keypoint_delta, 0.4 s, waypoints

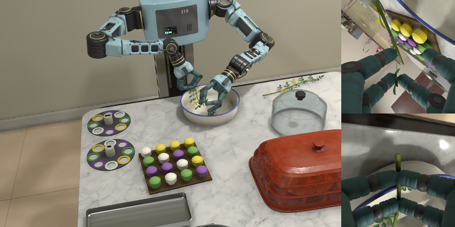R 18 971 1592, 40 91 -12, 87 -33 36, 0, tips 19 -6 109, 19 6 109, -19 6 109, -19 -6 109. L 56 900 1366, -69 36 -63, 66 67 -34, 30, tips 19 37 131, 19 -9 131, -19 -9 132, -19 7 130. Base. Camera 1786, -5 57 82, 100 9 0

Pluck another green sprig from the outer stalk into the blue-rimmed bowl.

R500502500496501498504498501t500506496i500489491m500490492r500511490 L494498507505478486504507501t500500500i500500500m500507497r500493497
